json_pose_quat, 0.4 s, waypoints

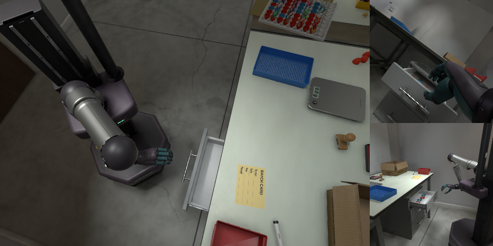R 344 194 335, 30 64 -71, 30 64 71, 36, tips 15 21 124, 21 73 125, 4 72 125, -12 73 122, -28 75 109. Camera 648 192 1278, -39 15 -91, 48 88 -6
{"arm": {"position": [0.344, 0.194, 0.335], "rotation": [0.083, 0.201, 0.902, 0.373], "gripper": 0.036, "thumb": [0.015, 0.021, 0.124], "index": [0.021, 0.073, 0.125], "middle": [0.004, 0.072, 0.125], "ring": [-0.012, 0.073, 0.122], "little": [-0.028, 0.075, 0.109]}}

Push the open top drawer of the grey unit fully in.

{"arm": {"position": [0.344, 0.194, 0.225], "little": [-0.028, 0.076, 0.109]}}
